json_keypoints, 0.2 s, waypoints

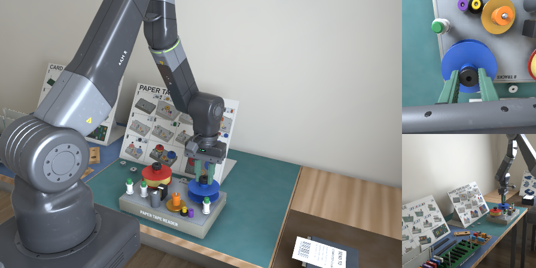R 452 -155 853, 0 0 -100, -6 100 0, 28. Base. Camera -298 -470 1389, 82 36 -43, 42 -91 4
{"arm": {"points": [452.2, -154.7, 973.1, 453.9, -179.1, 853.1, 450.8, -130.9, 853.0]}, "base": [0.0, 0.0, 0.000]}

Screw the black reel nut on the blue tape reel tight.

{"arm": {"points": [451.8, -155.1, 973.4, 452.5, -185.0, 853.5, 451.1, -125.7, 853.4]}, "base": [-0.1, 0.3, 0.000]}
